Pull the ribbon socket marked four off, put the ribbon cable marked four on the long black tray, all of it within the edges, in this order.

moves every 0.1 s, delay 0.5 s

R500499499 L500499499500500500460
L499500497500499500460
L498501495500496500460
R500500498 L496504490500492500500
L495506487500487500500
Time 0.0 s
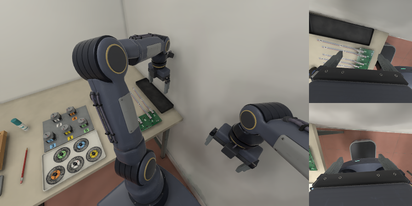C548 R564618292500600500565500424110e571535218 L509618385501600500565500424110e474540317

L493508484500484500460
L493509483500481500460
L493510483501480500460
L494510484500480500473
L494510485500481500500
L494510486500481500500
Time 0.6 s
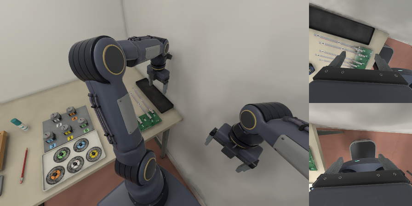C548 R564618292500600500565500424110e571535218 L507621381500600500575500434076e472539314

L493510486500480501500
L494509487500480500500
L495510488500480500500
L495511488500480500500
L495512488500481500500
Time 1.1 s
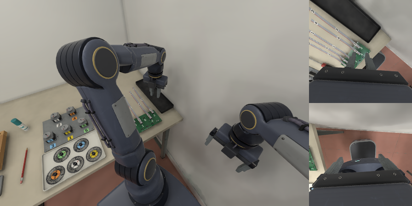C548 R564618292500600500565500424110e571535218 L504626373500600500593500463028e470538309

L495512488500481500500
L495513489500480500500
L495514490500480500500
L496516490500480500500
L496517490500481500500
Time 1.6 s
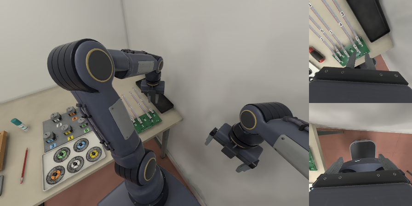C548 R564618292500600500565500424110e571535218 L501632368500600500600500498028e468537306

L497518491500481500500
L497518493500482500500
L498518495500487500500
L499517497
L500511498
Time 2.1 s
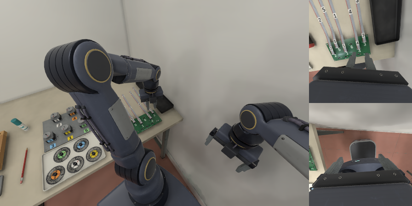C548 R564618292500600500565500424110e571535218 L499640363500600500594500533028e468537306

L500505498
hold
hold
hold
hold
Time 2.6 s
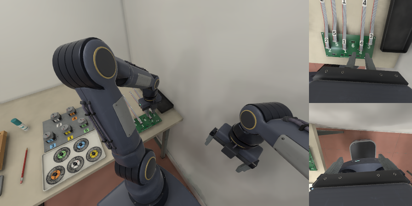C548 R564618292500600500565500424110e571535218 L498650361500600500585500553028e470538310

hold
L499498498
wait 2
L500499499
hold
L500500499
L501505499500499500500
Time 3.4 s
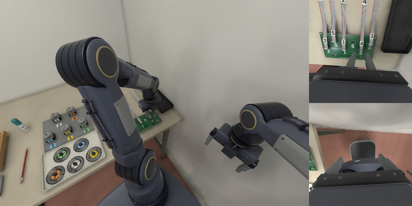C548 R564618292500600500565500424110e571535218 L498650360500600500585500553028e470538310

L501512500
L500517500
L500518500
L500515499
L500511499
L500506499
L500503499
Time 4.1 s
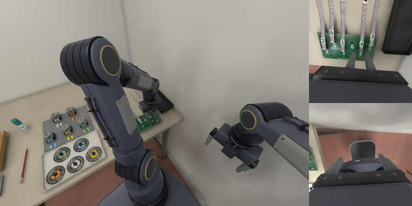C548 R564618292500600500565500424110e571535218 L498654361500600499585500553028e472539314

hold
hold
L500499499501500500473
hold
hold
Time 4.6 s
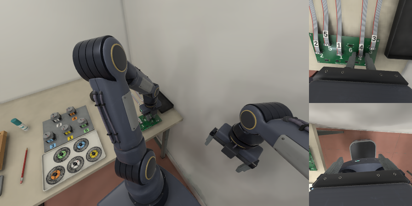C548 R564618292500600500565500424110e571535218 L498660361500600500585500553028e474540318

hold
hold
hold
hold
hold
L500497499
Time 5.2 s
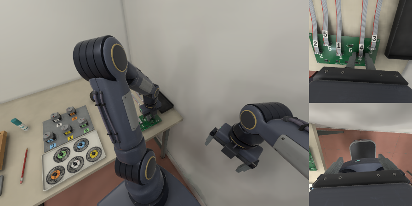C548 R564618292500600500565500424110e571535218 L498660361500600500585500553017e474540318

L500495499
L500493499
L500490499
L500488499
L500487499
L500490498
L500491498
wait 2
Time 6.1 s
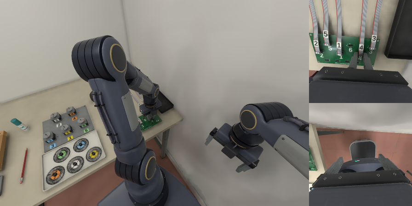C548 R564618292500600500565500424110e571535218 L498658360500600500585500553017e473539316

hold
L499499499
hold
L499495501501500501500
L498488503503500502500
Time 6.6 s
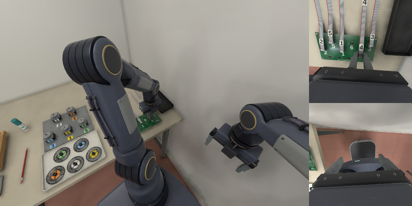C548 R564618292500600500565500424110e571535218 L498654360500600500585500553017e472539313

L494477509506500504500
L489464515509500506500
L485456522512500507500
L482454527512500508500
L480455530512500508500
L479456532512500508500
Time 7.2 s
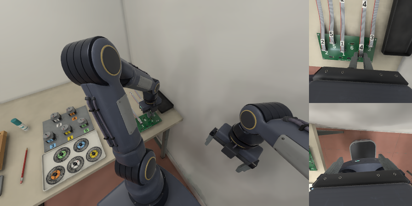C548 R564618292500600500565500424110e571535218 L498651362498600503585500553017e470538310

L478457533512500508500
L478457534512500507500
L477458535511500507500
L476463535510499507500
L475466539509499506500
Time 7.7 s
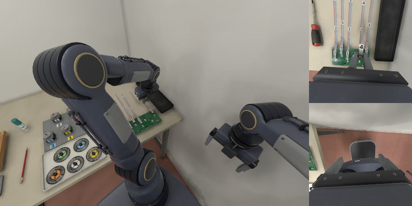C548 R564618292500600500565500424110e571535218 L489629375486596522585500553017e465537300

L473470542509500505500
L473473541507501504500
L474474539506500504500
L480473533504500503500
L489472527
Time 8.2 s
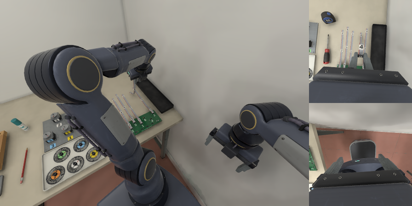C548 R564618292500600500565500424110e571535218 L478609393474588540584500554017e466537300

L499474522
L507482520501499500500
L514489521
L518495524
L520498525
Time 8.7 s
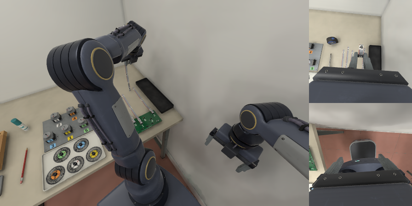C548 R564618292500600500565500424110e572535218 L466595413469582548584501554017e470538310

L521499526500499500500
L519499524
L517499520
L513498515501500500500
L510498511
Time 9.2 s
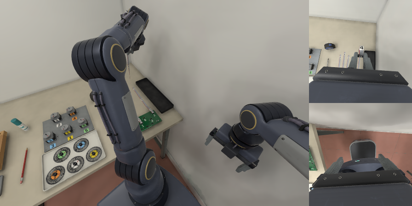C548 R564618292500600500565500424110e571535218 L471589425469582548584500554017e476541322

L505499506
L502499502
hold
hold
hold
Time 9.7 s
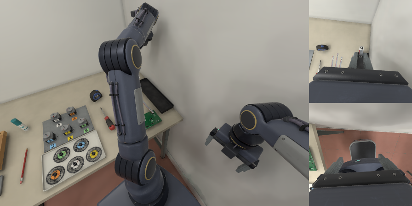C548 R564618292500600500565500424110e571535218 L479589436468582547583500555017e483547333

hold
hold
hold
hold
hold
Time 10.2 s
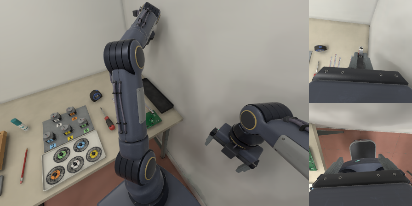C548 R564618292500600500565500424110e571535218 L480589438468582548583500555017e483548334

L502504495
L505510491
L510519484
L515526476
L521526467498500498500
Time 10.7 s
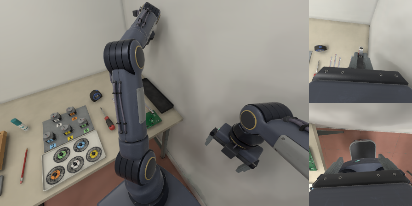C548 R564618292500600500565500424110e571535218 L480589438468582548583500555017e483548334

L526523459495500497500
L528522457494500496500
L527525457493500496500
L526528459493500495500
L525531460492500495500
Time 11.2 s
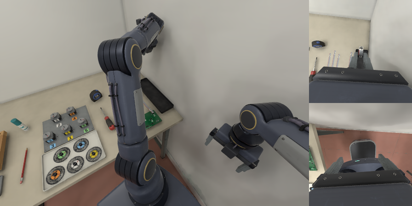C548 R564618292500600500565500424110e571535218 L487599429469582547583500555017e481543327

L524535463491500494500
L523538465490500494500
L521540467490500493500
L520541468490500493500e501504509
L519542470489500493500
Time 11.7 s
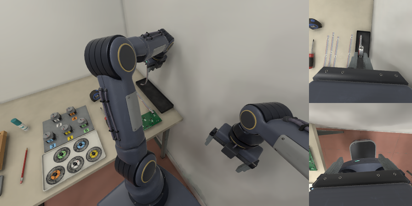C548 R564618292500600500565500424110e571535218 L500613408475589537583500555017e479540320

L518544471489500493500
L518546472489500492500
L515546475489500492500
L511542481489500492500
L509538486491500493500
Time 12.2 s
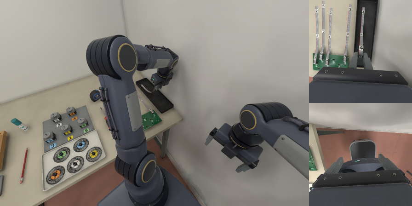C548 R564618292500600500565500424110e571535218 L511634392486597521583500555017e479541323

L505527492495500496500
L502517495
L500508498
hold
L500499499
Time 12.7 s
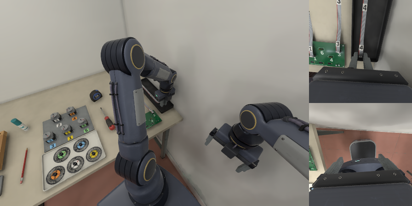C548 R564618292500600500565500424110e571535218 L518657381499600502583500555017e484547333

hold
L500499499500500500511
hold
hold
hold
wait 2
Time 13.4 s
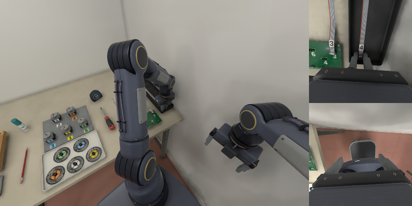C548 R564618292500600500565500424110e571535218 L519662380500600500583500555017e485549335

L500498499
L500493499
L500485499
L499473498
L498462497500500500532
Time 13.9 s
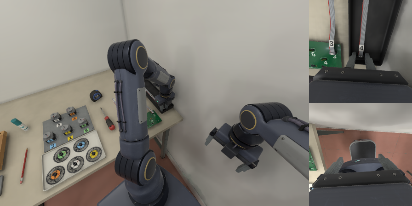C548 R564618292500600500565500424110e571535218 L519662380500600500583500555028e485549335

L496454496
L493453495
L490456493
L488460491
L489470491
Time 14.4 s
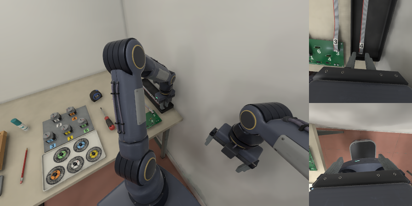C548 R564618292500600500565500424110e571535218 L518652380500600500583500555028e482545330

L492482493
L496491496
hold
hold
hold
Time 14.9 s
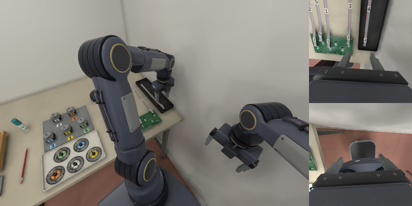C548 R564618292500600500565500424110e571535218 L514632377500600500583500555060e475540317

hold
hold
hold
hold
hold
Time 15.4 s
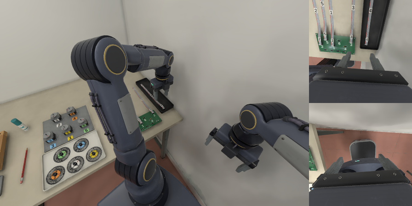C548 R564618292500600500565500424110e571535218 L513629376500600500583500555060e474539316

hold
hold
hold
hold
hold
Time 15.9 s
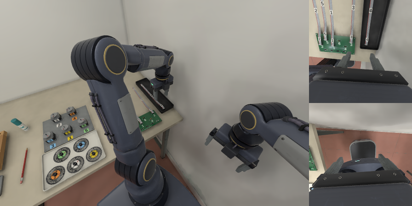C548 R564618292500600500565500424110e571535218 L513630376500600500583500555060e474539316

done
